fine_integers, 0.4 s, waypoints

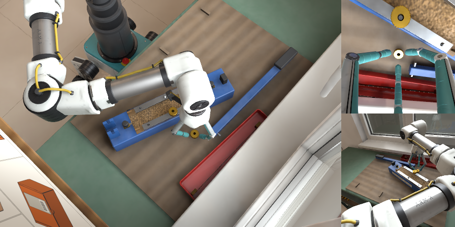R 632 -288 52, 1 0 -100, 52 86 0, 38, tips 0 -25 199, 22 12 200, -22 13 200. Base. Camera 818 -594 1136, -24 27 -93, 82 57 -5
63191,-28767,5247,8408,30212,24,3774,0,-2506,19945,2229,1236,19973,-2171,1290,19952,0,0,0

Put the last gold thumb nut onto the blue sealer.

63275,-28714,2510,8426,30239,19,3760,0,-2446,19947,2215,1312,19959,-2152,1271,19948,-1,3,0
